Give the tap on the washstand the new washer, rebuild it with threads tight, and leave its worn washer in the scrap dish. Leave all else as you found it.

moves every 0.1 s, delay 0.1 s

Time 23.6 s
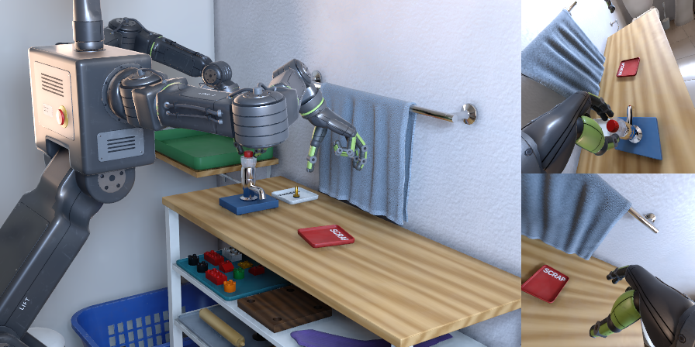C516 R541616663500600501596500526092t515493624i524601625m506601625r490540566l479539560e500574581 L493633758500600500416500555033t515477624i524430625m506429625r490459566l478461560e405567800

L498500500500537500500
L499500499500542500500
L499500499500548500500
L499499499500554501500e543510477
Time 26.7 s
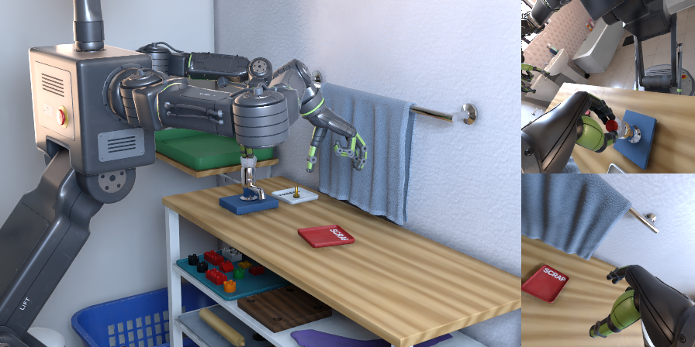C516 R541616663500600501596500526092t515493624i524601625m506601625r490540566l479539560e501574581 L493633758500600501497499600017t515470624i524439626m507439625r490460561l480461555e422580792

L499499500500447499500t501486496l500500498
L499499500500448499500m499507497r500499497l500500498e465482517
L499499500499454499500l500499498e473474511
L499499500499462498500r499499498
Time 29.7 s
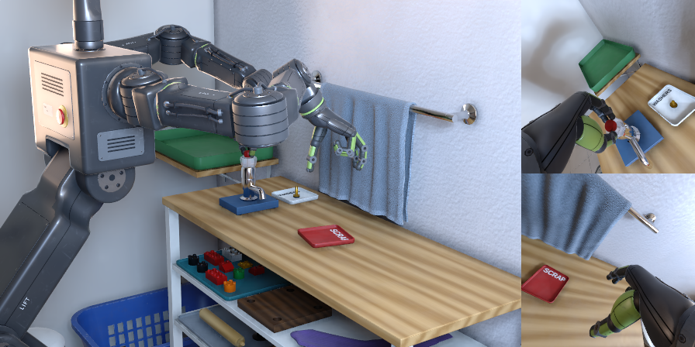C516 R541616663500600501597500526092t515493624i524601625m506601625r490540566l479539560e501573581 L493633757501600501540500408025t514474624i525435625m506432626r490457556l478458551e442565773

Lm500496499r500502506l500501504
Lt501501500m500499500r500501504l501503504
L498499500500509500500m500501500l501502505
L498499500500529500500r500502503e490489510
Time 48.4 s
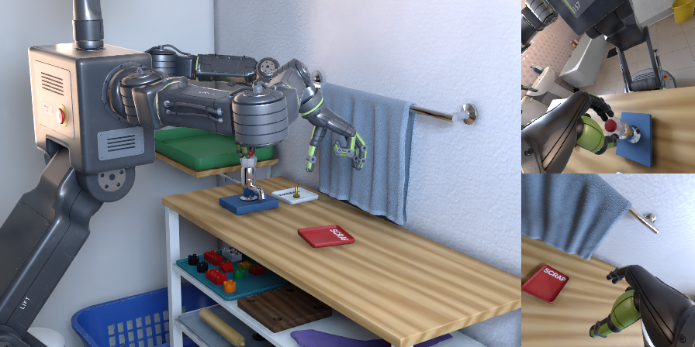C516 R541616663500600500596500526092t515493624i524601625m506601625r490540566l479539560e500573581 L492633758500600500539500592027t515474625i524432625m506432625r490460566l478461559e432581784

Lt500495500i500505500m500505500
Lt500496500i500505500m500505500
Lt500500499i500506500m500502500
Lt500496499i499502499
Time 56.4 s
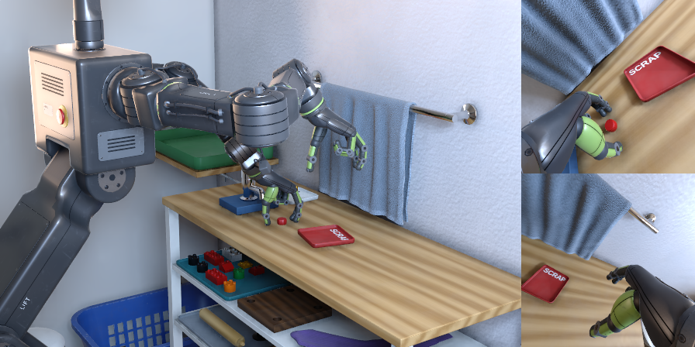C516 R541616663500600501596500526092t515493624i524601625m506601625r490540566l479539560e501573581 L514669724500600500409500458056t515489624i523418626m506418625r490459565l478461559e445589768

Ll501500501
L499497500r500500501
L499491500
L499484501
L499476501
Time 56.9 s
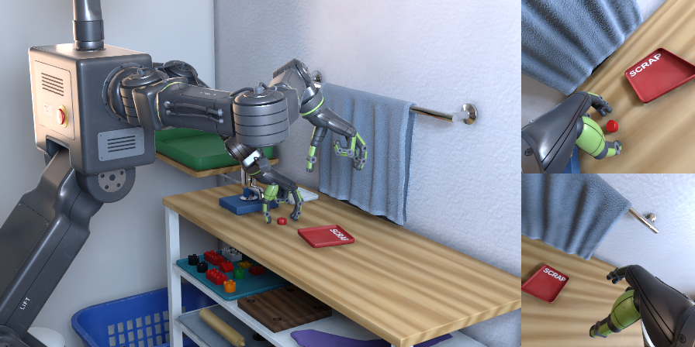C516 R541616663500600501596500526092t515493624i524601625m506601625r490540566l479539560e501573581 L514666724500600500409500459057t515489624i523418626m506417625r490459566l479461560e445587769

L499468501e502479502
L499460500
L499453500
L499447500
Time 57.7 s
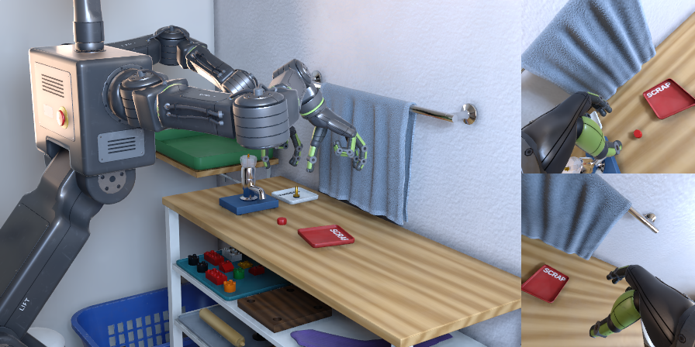C516 R541616663500600501596500526092t515493624i524601625m506601625r490540566l479539560e501574581 L511628729500600500409500458057t515489624i523418626m506417625r490459566l479461560e439564777

L471493544e465494534
L470502546e462497533
L473502542
L477503535
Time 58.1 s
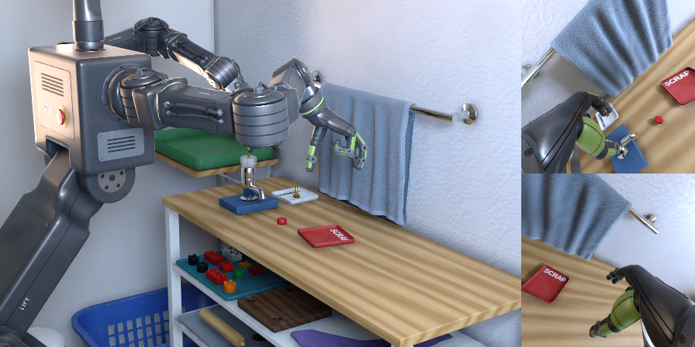C516 R541616663500600500596500526092t515493624i524601625m506601625r490540566l479539560e501573581 L499627747501600500409501458057t515489624i523418626m506417625r490459566l479461560e422562791

L480502528
L484502522
L489501516
L494500509
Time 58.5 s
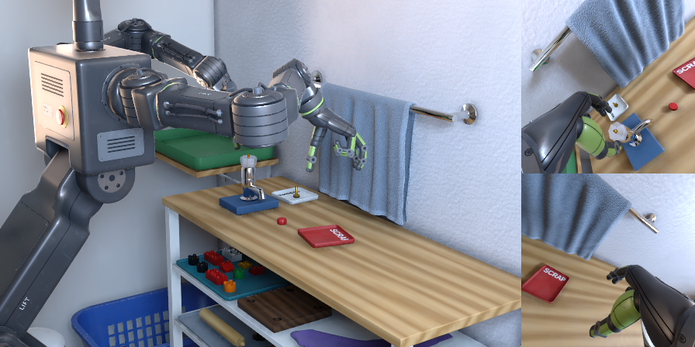C516 R541616663500600501596500526092t515493624i524601625m506601625r490540566l479539560e500574581 L492628757501600500409501458057t515489624i523418626m506417625r490459566l479461560e412564797

hold
hold
hold
hold
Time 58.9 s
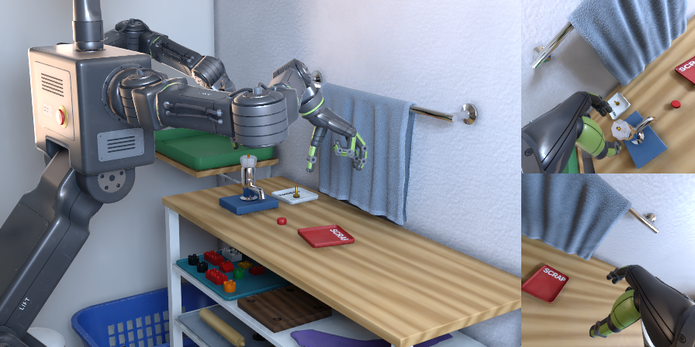C516 R541616663500600501596500526092t515493624i524601625m506601625r490540566l479539560e500574581 L492628758500600500409500458057t515489624i523418626m506417625r490459566l479461560e411564797

L498499500500498500500
L498500500500495500500
L499501499500491500500
L500501499500488500500e511496494
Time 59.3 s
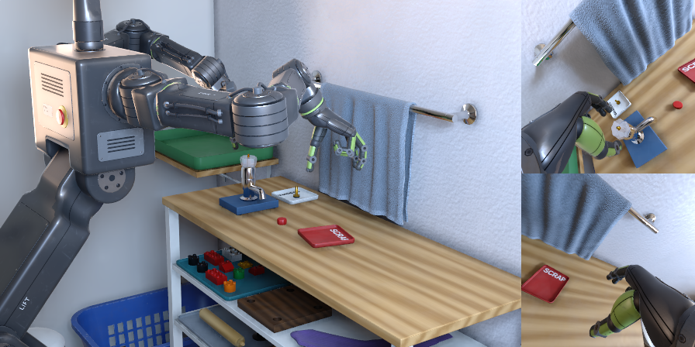C516 R541616663500600500596500526092t515493624i524601625m506601625r490540566l479539560e501574581 L492628758500600500413500452057t515489624i523418626m506417625r490459566l479461560e413564796

L500501499500486500500
L499502499500485500500
L498509499500489500500
L498516500500494500500
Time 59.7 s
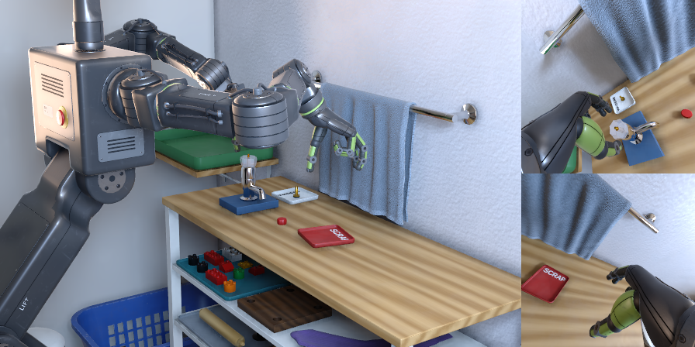C516 R541616663500600501596500526092t515493624i524601625m506601625r490540566l479539560e501574581 L492630757500600500424500435057t515489624i523418626m506417625r490459566l479461560e418564793

L499517500
L499515500
L498512500
L498509500
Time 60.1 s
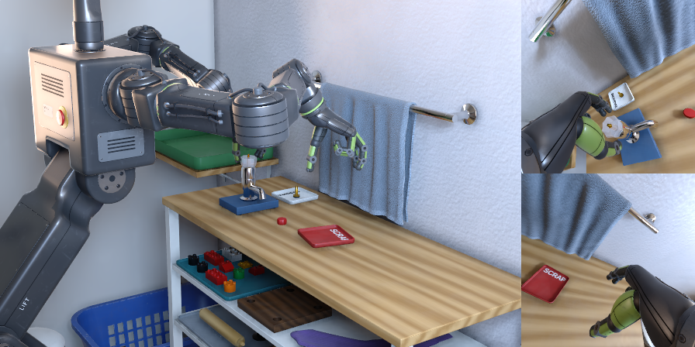C516 R541616663500600500596500526092t515493624i524601625m506601625r490540566l479539560e501574581 L492637757500600500425500434057t515489624i523418626m506417625r490459566l479461560e420568793

L499504500
hold
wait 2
Lt500495500i500505500m500505500
hold
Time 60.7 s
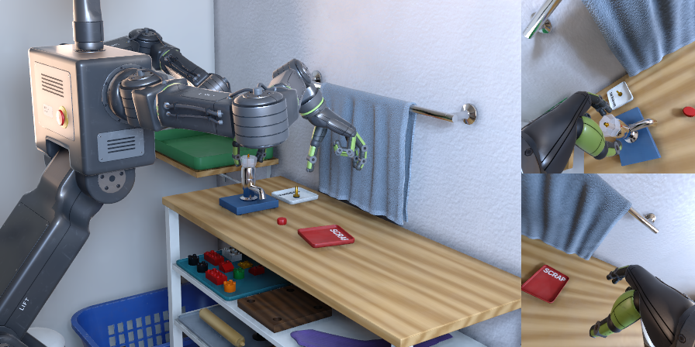C516 R541616663500600501596500526092t515493624i524601625m506601625r490540566l479539560e501574581 L492639757500600500425500434055t515488624i523419626m506418625r490459566l479461560e420569793

Lt500495500i500505500m500505500
Lt500496500i500505500m500505500
Lt500496500i500505500m500505500
Lt500496500i500505500m500505500
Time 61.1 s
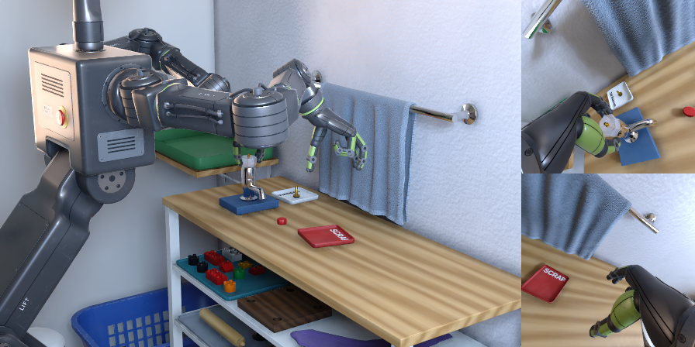C516 R541616663500600501596500526092t515493624i524601625m506601625r490540566l479539560e501574581 L492639757500600500425500434042t515482624i523426626m506425625r490459566l479461560e420569793

Lt500496500i500505500m500502500
Lt500496500i500501500m500500499
Lt499500500m500499500
Lt500495499i500504499m500504499r500500499
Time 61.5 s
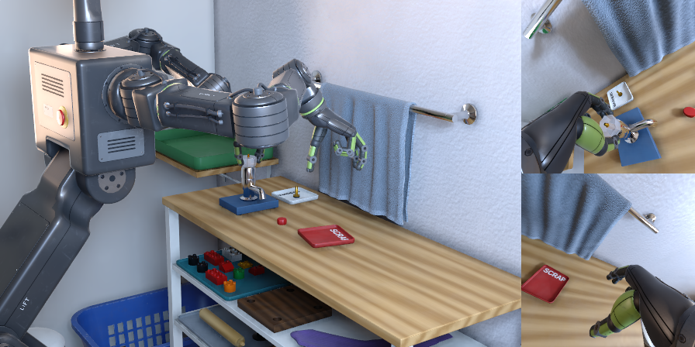C516 R541616663500600500596500526092t515493624i524601625m506601625r490540566l479539560e501574581 L492639757500600500425500434038t515480624i524427626m506425625r490459566l479461560e420569793

Lt501489498i499509498m500508498r500500497l500500497
Lt501484497i499511498m500510498
L498497500r500500497
L498492500t501484496r500500497l501499498
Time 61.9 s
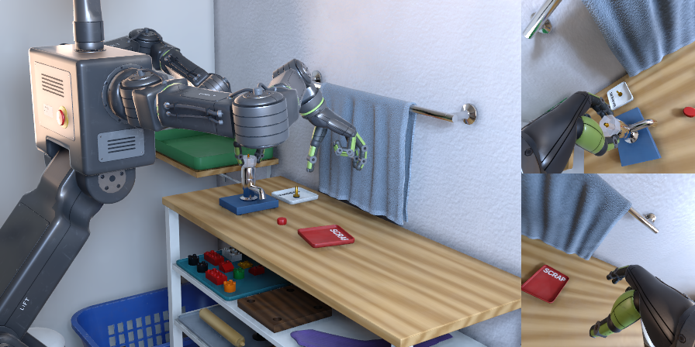C516 R541616663500600500596500526092t515493624i524601625m506601625r490540566l479539560e501574581 L492638757500600500425500434035t515478624i524429626m506427625r490460563l479461557e420569793

L498484500m500509497l501499498e499488499
L498477500r500500497l501499498
L494475502500501500500l500500498
L486476506500502500500r500499497l500500498
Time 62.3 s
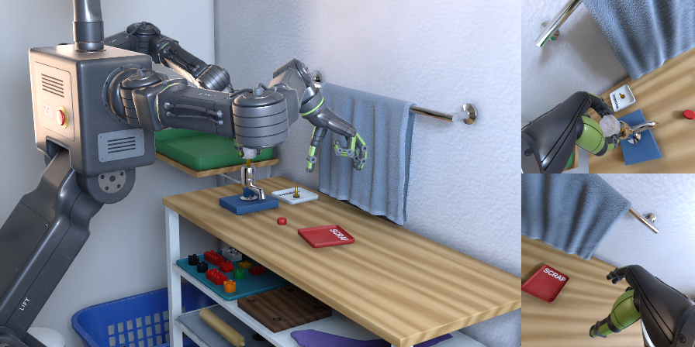C516 R541616663500600501596500526092t515493624i524601625m506601625r490540566l479539560e500574581 L492630758500600500425500434035t515478624i524429626m507428625r490459560l479459554e418564793

L474486511500505500500
L462503516500508500500r500499498l500499498
L455515519500510500500e450508520
L454520519500511500500e446510517
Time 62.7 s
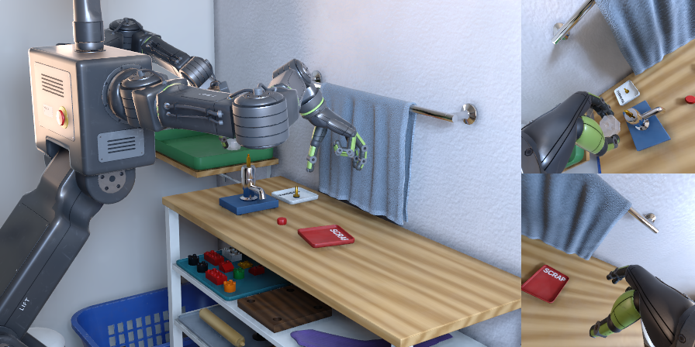C516 R541616663500600501596500526092t515493624i524601625m506601625r490540566l479539560e501574581 L477630764500600500418500443035t515478624i524430626m507428625r490458557l478459552e401564801

L460526516500510501500r500499499l500499499
L470536511500509501500
L482544506500508500500
L492547503500506500500
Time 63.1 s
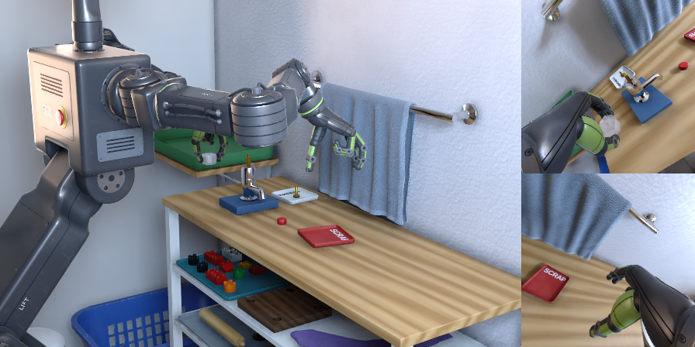C516 R541616663500600501596500526092t515493624i524601625m506601625r490540566l479539560e501574581 L464645769500600500411500455035t515478624i524430626m507428625r490458556l478458551e385573804

L498544501500504500500e505523499
L499539500500502500500e507519499
L499531499e507515499
L498524499500500500500
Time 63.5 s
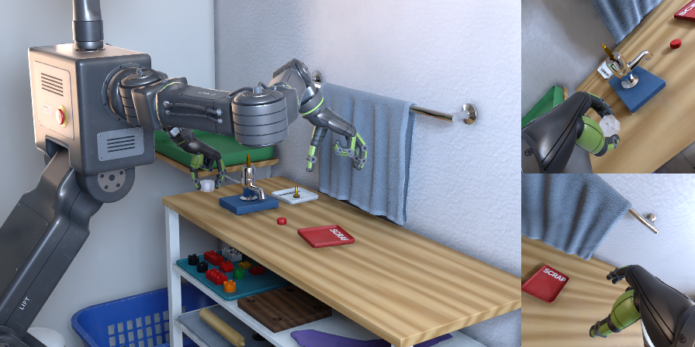C516 R541616663500600500596500526092t515493624i524601625m506601625r490540566l479539560e501573581 L464663769500600500409500458035t515478624i524430626m507428625r490458556l478458551e388582804

L499516500
L499510500
L499504500
L499501500
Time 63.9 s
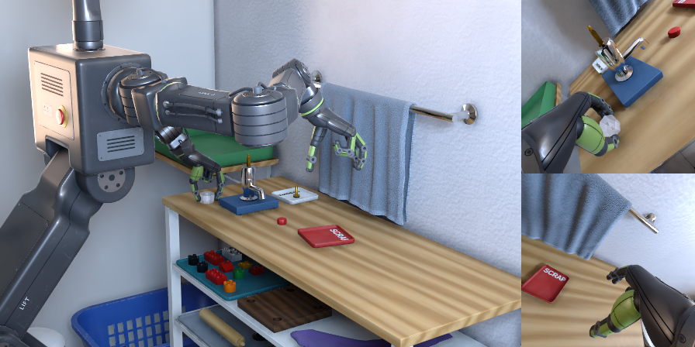C516 R541616663500600500596500526092t515493624i524601625m506601625r490540566l479539560e501573581 L464668769500600500409500458035t515478624i524430625m507428625r490458556l478458551e389585803

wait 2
Lt501491499i499504499m500504499
L499500500t501500500i500500501m500501500
Lt500502500i500498500m500498500
Lt500504500i500496500m500496500
Lt500508500i500489499m500491500r500501502l500501501
Lt500508500m500492500r500501504l501502505
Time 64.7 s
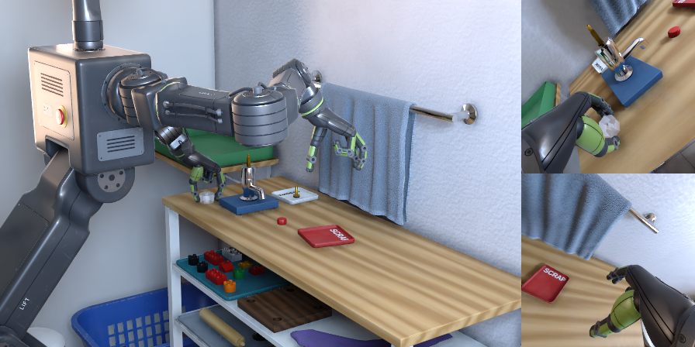C516 R541616663500600500596500526092t515493624i524601625m506601625r490540566l479539560e501573581 L464668769500600500409500458045t515483624i524424626m507423625r490458557l478458551e389585803

L499498500t500504500i500494500m500496500l500501503
Lr500501506l501502505
Ll500501504
Li500501500r500501505
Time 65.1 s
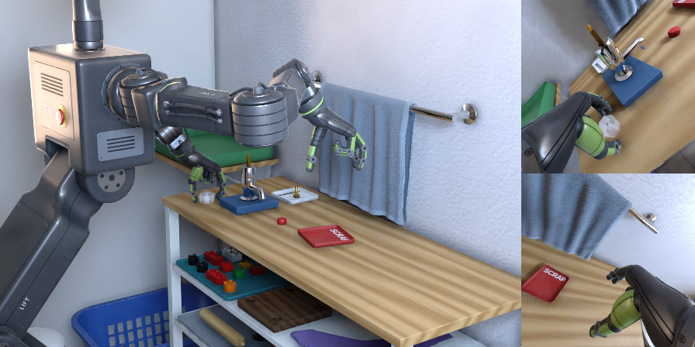C516 R541616663500600500596500526092t515493624i524601625m506601625r490540566l479539560e501573581 L464668769500600500409500458054t515488624i524418626m507419625r490460563l479461557e389585803

L499495500r500500502l500500502
L499488500r500500501
L499479500
L499471500
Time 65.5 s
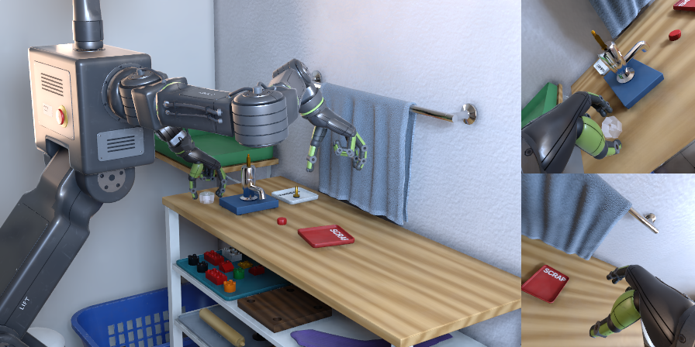C516 R541616663500600500596500526092t515493624i524601625m506601625r490540566l479539560e501573581 L464663769500600500409500458054t515488624i524419626m507419625r490460565l478461559e387583804

L500463500r500500501e493477503
Re501501500 L500455500e493473501
L500448500e491472500
L500444500e490469499
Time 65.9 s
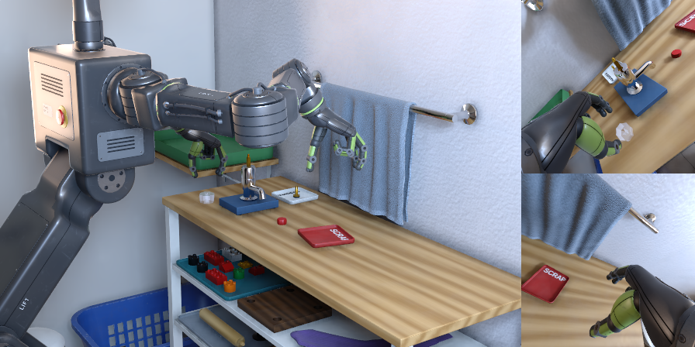C516 R541616663500600500596500526092t515493624i524601625m506601625r490540566l479539560e501574581 L464645769500600500409500458054t515488624i524419626m507419625r490460566l478461559e384572804

L508447496e500470498
L522455490e519474496
L535471485e538481493
L542490483e549490489
